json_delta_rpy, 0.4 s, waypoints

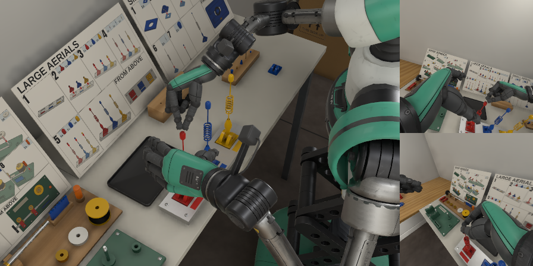R 445 111 286, -6 65 -76, 100 9 0, 0, tips 15 40 125, 17 51 126, 6 44 74, -10 40 66, -22 39 59. L 408 246 371, 21 -80 -57, -98 -14 -17, 96, tips 15 12 123, 21 -106 124, 4 -106 125, -13 -107 122, -28 -104 102. Base. Camera 259 802 1081, 13 -64 -76, -98 -20 0

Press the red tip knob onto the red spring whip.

{"right": {"position": {"x": -0.8, "y": 3.9, "z": -2.0}, "thumb": {"thumb_x": 1.1, "thumb_y": 6.5, "thumb_z": -1.9}, "index": {"index_x": 1.1, "index_y": -5.1, "index_z": -2.0}, "middle": {"middle_x": 0.0, "middle_y": 0.1, "middle_z": -4.7}, "ring": {"ring_x": 0.0, "ring_y": 0.1, "ring_z": -4.7}, "little": {"little_x": 1.2, "little_y": 0.2, "little_z": -3.4}}, "left": {"position": {"x": 0.3, "y": -0.5, "z": -0.2}, "rotation": {"roll": 0.0, "pitch": -0.1, "yaw": 0.1}}, "base": {"forward": 0.3, "left": -0.4, "turn_left": 0.0}}
